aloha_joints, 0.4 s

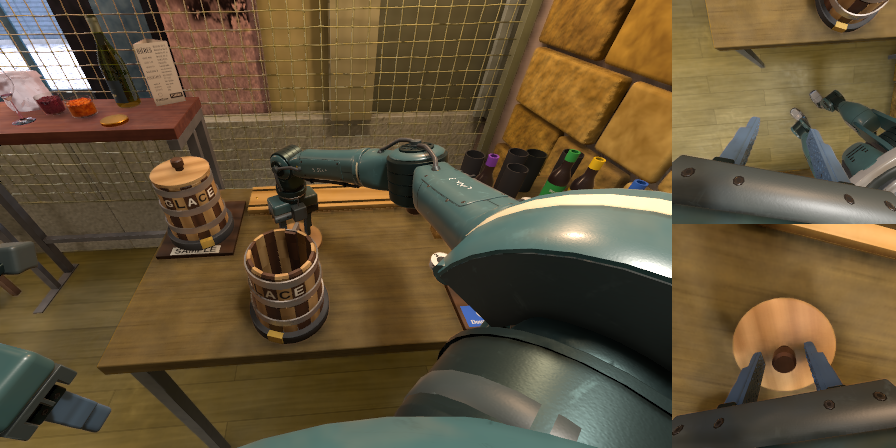R joints 71 39 -86 50 -96 75 25, 577 -370 893, 0 0 -100, -24 -97 0, 51. L joints 82 32 -73 125 88 -99 36, 344 67 1100, 6 -10 -99, -82 -57 1, 60. Torso joints 489. Base. Head -43 41. Camera 91 -57 1425, 55 -51 -66, -68 -73 0
[1.430, 0.566, -1.271, 2.181, 1.536, -1.721, 0.621, 0.54, 1.242, 0.682, -1.503, 0.877, -1.676, 1.301, 0.442, 0.46, 0.489, 0.000, 0.000, 0.000, -0.750, 0.719]

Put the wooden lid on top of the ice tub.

[1.430, 0.566, -1.271, 2.181, 1.536, -1.721, 0.621, 0.54, 1.242, 0.682, -1.503, 0.877, -1.676, 1.301, 0.442, 0.08, 0.489, 0.000, 0.000, 0.000, -0.748, 0.720]
